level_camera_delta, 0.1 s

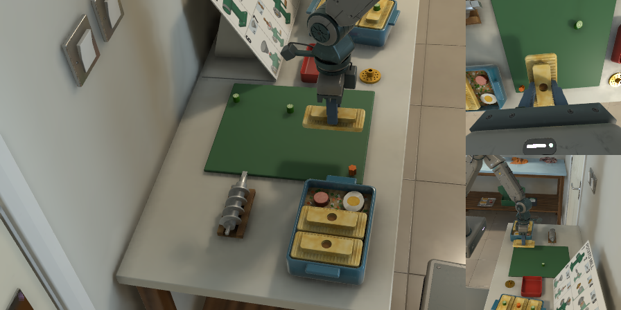R 88 939 1000, 0 100 0, 24 0 97, 32. Base. Camera 1047, -9 72 69, 99 13 0

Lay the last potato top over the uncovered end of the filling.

R496500444500501500498 B500500500
